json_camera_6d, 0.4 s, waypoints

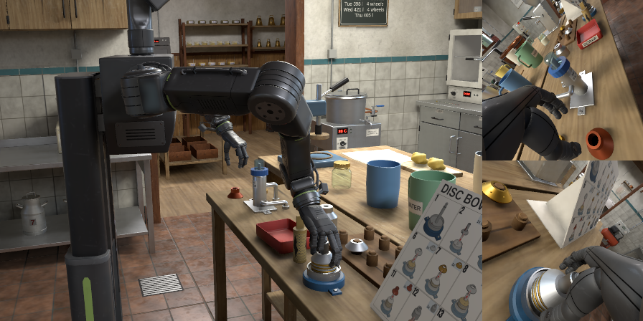R 188 218 1176, -1 98 20, 49 18 -85, 64, tips 13 2 105, 20 78 105, 5 78 105, -8 35 50, -18 34 46. L -23 11 1829, 2 97 23, -78 -12 61, 44, tips 13 -11 105, 20 -68 106, 5 -68 105, -9 -34 56, -18 -33 50. Base. Camera 546, -2 -97 -23
{"right": {"position": [0.188, 0.218, 1.176], "rotation": [0.871, -0.091, 0.483, 0.491, 0.181, -0.852], "gripper": 0.064, "thumb": [0.013, 0.002, 0.105], "index": [0.020, 0.078, 0.105], "middle": [0.005, 0.078, 0.105], "ring": [-0.008, 0.035, 0.050], "little": [-0.018, 0.034, 0.046]}, "left": {"position": [-0.023, 0.011, 1.829], "rotation": [-0.624, 0.190, -0.758, -0.781, -0.123, 0.612], "gripper": 0.044, "thumb": [0.013, -0.011, 0.105], "index": [0.020, -0.068, 0.106], "middle": [0.005, -0.068, 0.105], "ring": [-0.009, -0.034, 0.056], "little": [-0.018, -0.033, 0.050]}, "base": [0.000, 0.000, 0.000]}

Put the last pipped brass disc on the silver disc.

{"right": {"position": [0.202, 0.144, 1.160], "rotation": [0.696, -0.172, 0.697, 0.718, 0.144, -0.681], "gripper": 0.065, "thumb": [0.013, 0.001, 0.105], "index": [0.020, 0.077, 0.105], "middle": [0.005, 0.078, 0.105], "ring": [-0.008, 0.034, 0.054], "little": [-0.017, 0.032, 0.048]}, "left": {"position": [-0.023, 0.011, 1.829], "rotation": [-0.624, 0.190, -0.758, -0.781, -0.123, 0.612], "gripper": 0.045, "thumb": [0.013, -0.011, 0.105], "index": [0.020, -0.068, 0.106], "middle": [0.005, -0.068, 0.105], "ring": [-0.009, -0.034, 0.056], "little": [-0.018, -0.033, 0.051]}, "base": [0.000, 0.000, 0.000]}
